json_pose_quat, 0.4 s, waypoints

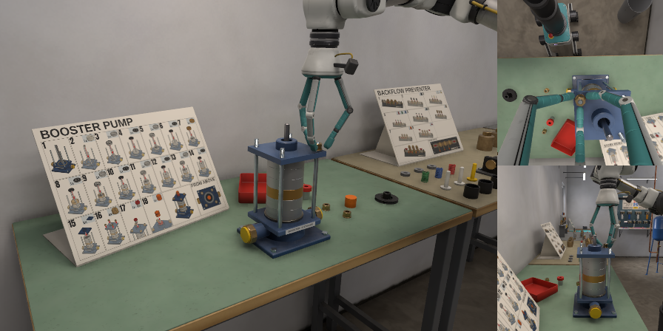R 436 165 232, 0 0 -100, 59 81 0, 27, tips 0 -20 199, 17 10 199, -17 10 199. Camera -149 811 458, 75 -58 -31, -61 -79 1
{"arm": {"position": [0.436, 0.165, 0.232], "rotation": [0.000, -0.309, -0.951, -0.001], "gripper": 0.027, "thumb": [0.000, -0.020, 0.199], "index": [0.017, 0.010, 0.199], "middle": [-0.017, 0.010, 0.199]}}

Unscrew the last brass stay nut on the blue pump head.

{"arm": {"rotation": [0.001, -0.740, -0.672, 0.000], "thumb": [0.000, -0.019, 0.199]}}
